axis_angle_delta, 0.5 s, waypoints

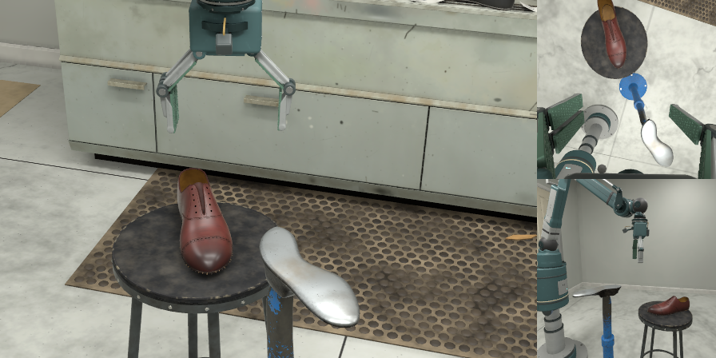R 800 -197 1036, -2 -1 -100, 24 -97 0, 164. Camera -456 -599 1676, 84 22 -49, 26 -96 1

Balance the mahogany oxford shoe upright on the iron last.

position: 13.2 7.9 -12.3; rotation: 0.07 -0.16 0.98 7.5; gripper: 16.4
